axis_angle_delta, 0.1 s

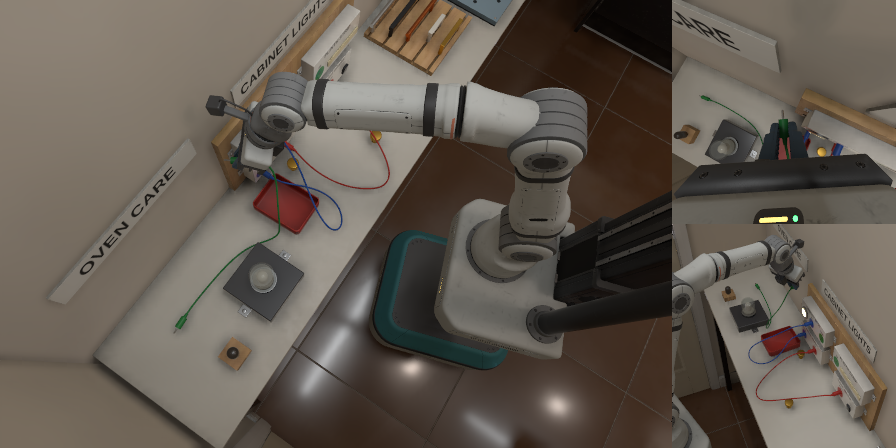R 670 69 243, 42 10 -90, 21 -98 -1, 13. Base. Camera 440 406 1036, 2 -32 -95, -96 -26 6

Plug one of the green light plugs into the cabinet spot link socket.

position: -2.4 -4.5 -0.5; rotation: -0.03 0.03 -1.00 12.0; gripper: 0.0
base: 0.0 0.0 0.0
